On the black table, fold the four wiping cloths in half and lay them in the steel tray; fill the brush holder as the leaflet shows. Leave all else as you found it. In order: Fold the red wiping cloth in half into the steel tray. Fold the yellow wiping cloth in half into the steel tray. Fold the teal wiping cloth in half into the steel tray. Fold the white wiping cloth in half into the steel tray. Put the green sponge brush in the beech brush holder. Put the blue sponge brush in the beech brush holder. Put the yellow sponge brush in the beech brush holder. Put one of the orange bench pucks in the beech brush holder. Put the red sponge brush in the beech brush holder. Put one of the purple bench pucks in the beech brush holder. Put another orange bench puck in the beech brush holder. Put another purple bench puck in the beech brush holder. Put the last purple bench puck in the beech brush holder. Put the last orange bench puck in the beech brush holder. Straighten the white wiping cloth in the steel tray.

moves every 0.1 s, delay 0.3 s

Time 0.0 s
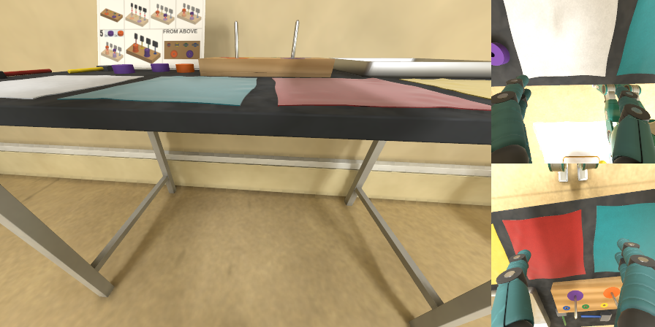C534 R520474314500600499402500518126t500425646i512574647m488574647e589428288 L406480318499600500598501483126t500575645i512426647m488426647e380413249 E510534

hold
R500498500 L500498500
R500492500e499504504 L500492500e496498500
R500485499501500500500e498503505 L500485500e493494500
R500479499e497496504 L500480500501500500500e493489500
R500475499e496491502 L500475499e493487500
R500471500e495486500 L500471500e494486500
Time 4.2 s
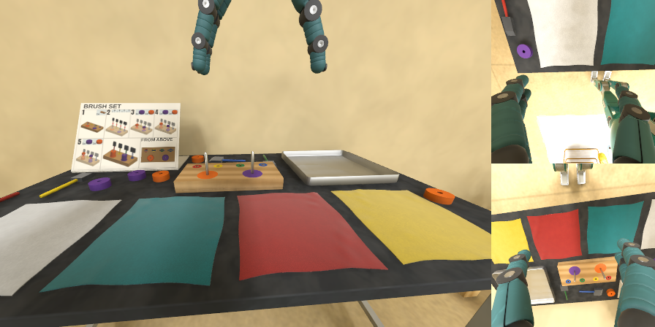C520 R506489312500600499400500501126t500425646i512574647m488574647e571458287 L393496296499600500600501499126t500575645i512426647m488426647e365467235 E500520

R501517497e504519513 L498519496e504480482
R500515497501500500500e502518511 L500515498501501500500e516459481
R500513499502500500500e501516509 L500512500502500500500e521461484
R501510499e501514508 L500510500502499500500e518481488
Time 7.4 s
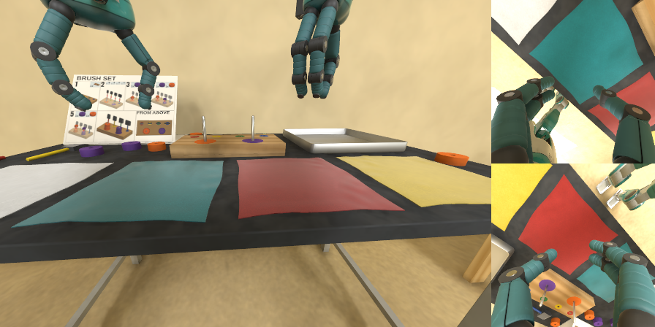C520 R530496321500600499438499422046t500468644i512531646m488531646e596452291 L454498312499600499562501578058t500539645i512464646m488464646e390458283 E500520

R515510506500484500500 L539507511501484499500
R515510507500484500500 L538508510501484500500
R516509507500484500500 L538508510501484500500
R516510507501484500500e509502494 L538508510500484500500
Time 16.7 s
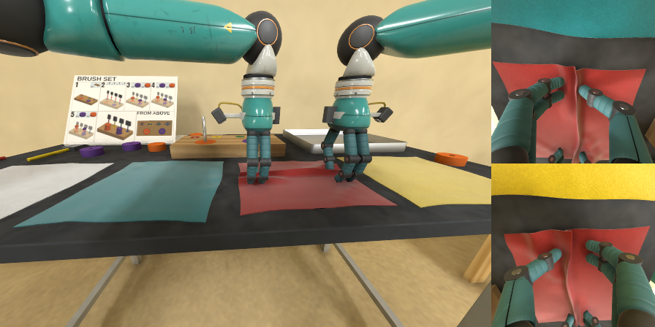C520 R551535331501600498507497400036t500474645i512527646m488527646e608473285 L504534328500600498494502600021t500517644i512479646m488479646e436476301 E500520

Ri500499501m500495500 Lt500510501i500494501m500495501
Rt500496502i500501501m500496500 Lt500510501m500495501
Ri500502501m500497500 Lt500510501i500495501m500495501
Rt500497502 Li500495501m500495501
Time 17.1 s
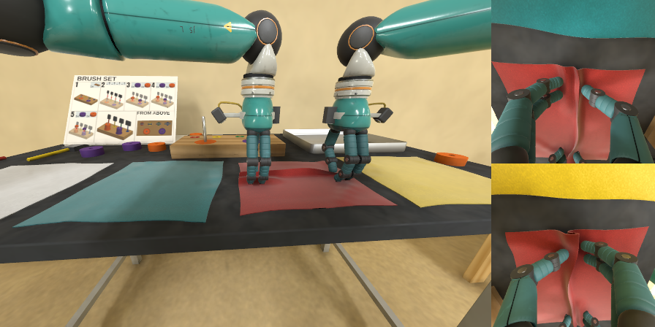C520 R551536331501600497507497400019t500485642i512519645m488524645e607473285 L504534328500600498494502600028t500522645i512477646m488477646e436476301 E500520

Rm500497500 Lt500502500i500499500m500499500
Rt500496502i500502501m500498501 L500504500t500491499i500506499m500506499
Rt500493502i500503501m500499501 Lt500482495i500513497m500513497
Rt500492502i500504501m500500501 Lt500474491i500519494m500519494
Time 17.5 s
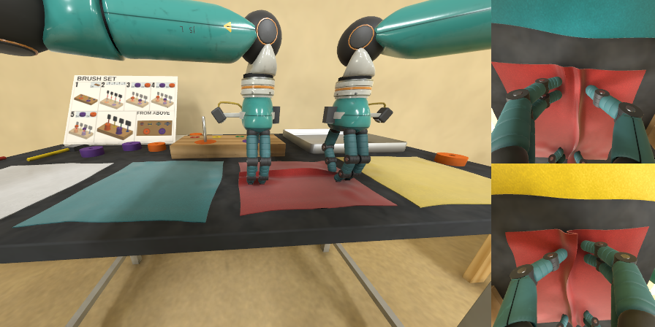C520 R551536331501600497507497400022t500483644i512520645m488524646e607473285 L504534329500600498494502600036t500529645i512475646m488475646e436476301 E500520

Rt500492501 Lt500480492i500516495m500515495
R500504501t500492501 Lt500493498i500509498m500508498
R500503501t500491501i500503500 L500501501t500503504i500501502m500500502
Ri500503501m500499500 L500502501t500506505i500498503m500497503
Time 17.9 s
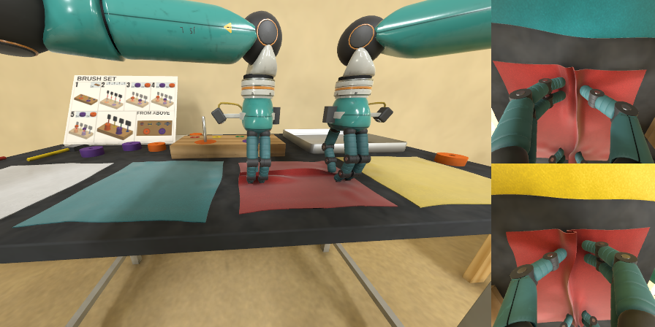C520 R551535331501600497507497400025t500481644i512521646m488524646e608473285 L504534328500600498494502600013t500514641i512484644m488485644e436476301 E500520

Rt500494502 L500504501t500506504i500497502
R500504501t500495501i500501500 Lm500497503
Rt500502500i500498499m500497499 L500504501t500505503i500497503m500497503
Rt500506499i500495499m500494499 Lt500506503i500496503m500496503
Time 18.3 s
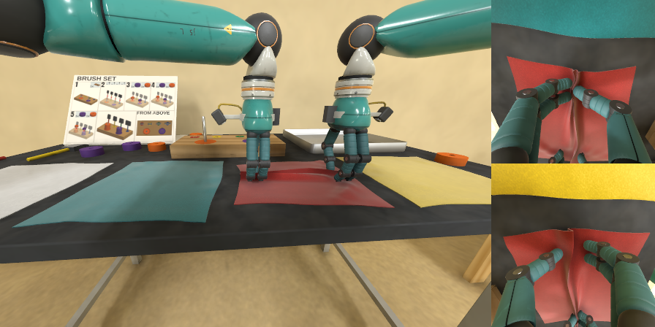C520 R551535331501600497507497400033t500475645i512524647m488524647e608472285 L504534328500600498493502600002t500510642i512490643m488491643e436476301 E500520

Rt500511497i500491498m500490498 Lm500495502
Rt500517494i500487496m500485496 L500504500t500507502i500493502m500493502
R500504501t500515495i500488497m500484496 Lt500510503i500490502m500489502
Rt500508498i500493498m500489497 Lt500511503i500488502m500488502
Rt500499502i500499501m500495500 L500503500t500512503i500488502m500488502
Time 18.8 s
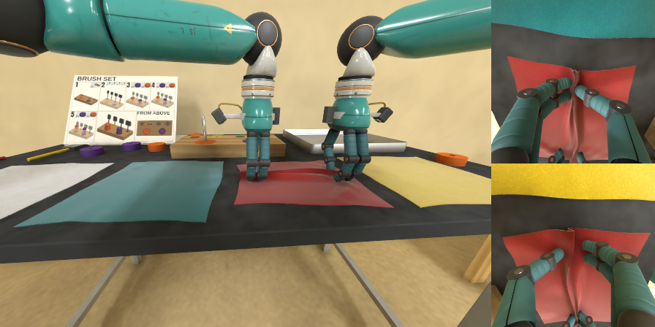C520 R551536331501600497507497400022t500482643i512518645m488523646e608473285 L504534329500600498494502600004t500511643i512490644m488491644e436476301 E500520

R500502501t500495503i500502502m500499501 Lt500512503i500488502m500488502
R500503501t500495503i500503502 Lt500512503i500489502m500490502
Rt500495503i500503502m500501502 Lt500511503i500491502m500491502
Lt500511503i500492502
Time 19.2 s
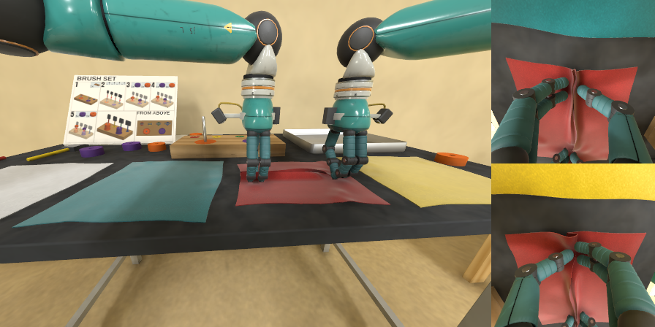C520 R551536331501600497507497400003t500491641i512510643m488513644e608473285 L504534328500600498494502600015t500516644i512484645m488484645e436476301 E500520

Ri500503502 Lm500494502
Rt500495502i500503502 Lt500503501i500498501m500498501
Rt500494502i500505501m500504501 L499504501t500492498i500506499m500506499
Rt500492503i500507502m500506502 Lt500483494i500513496m500513496
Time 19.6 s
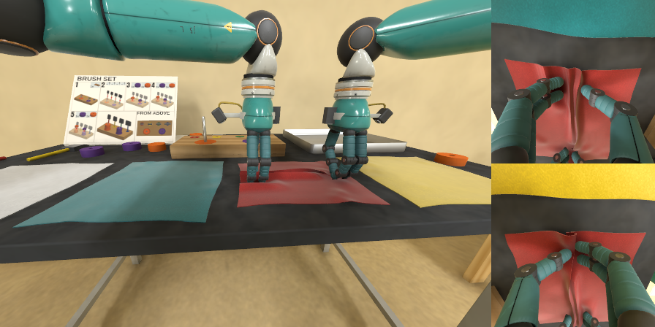C520 R551536331501600497507497400006t500489643i512512645m488513645e608473285 L504534328500600498494502600028t500522645i512477646m488477646e436476301 E500520

R500504501t500491503i500508502m500507502 Lt500479492i500517495m500516495
Rt500490503i500508502m500508502 L499503501t500485494
Rt500489503i500509502m500508502 Lt500495499i500507499m500506499
Rt500490502i500509502m500509502 L500501501t500501502i500502500m500501501
R501504499t500490502i500508502 L500502501t500504503i500500501m500498502
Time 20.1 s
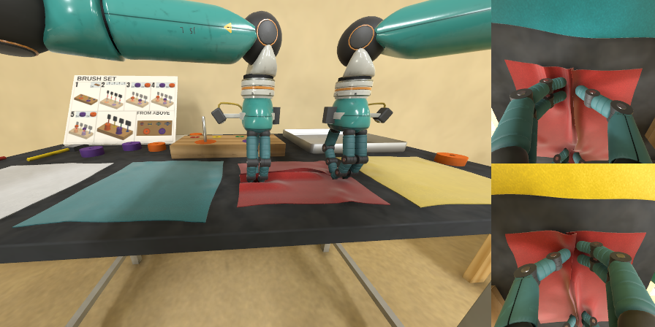C520 R551536331501600497507497400010t500487643i512514645m488514645e608473285 L504534328500600498494502600006t500509641i512485644m488486644e436476301 E500520

Rt500491502i500508502m500508502 L500503501t500505503i500499502
R501504500t500492502 L500504500t500505503i500498502m500497502
hold
Rt500502500i500499500m500499500 L500504501t500504502i500497502m500496502
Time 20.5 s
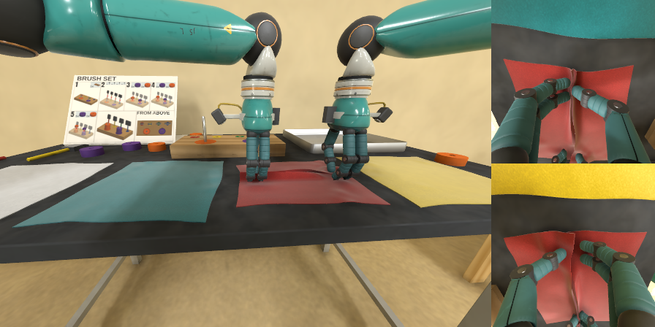C520 R551535331501600498507498400023t500479645i512519646m488519646e608473285 L504534328500600498494502600002t500508642i512488644m488489644e436476301 E500520

Rt500507498i500495499m500495499 Lt500505502
Rt500511497i500492498m500492498
Rt500515494i500488496m500488496 L500504500t500505502m500496502
Rt500515494i500486496m500486496 L500503500t500506502i500496502m500495502
Rt500509497i500489497m500490497 Lt500508503i500494502m500494502
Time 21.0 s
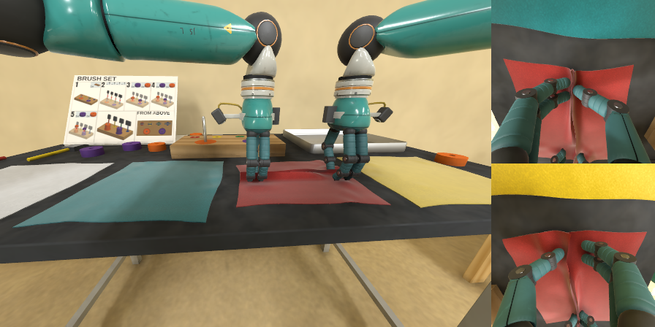C520 R551536331501600497507497400022t500480645i512519646m488519646e608473285 L504534328500600498493502600003t500509643i512488644m488489644e436476301 E500520

Rt500502501i500496500m500496500 Lt500509503m500493502
R500502500t500498503i500500501m500499501 L500504500t500509503i500494502m500493502
R500503500t500496503i500501501m500500501 Lt500510503i500493502m500493502
R500504501i500502501m500501501 L500504500t500511503i500493502m500493502
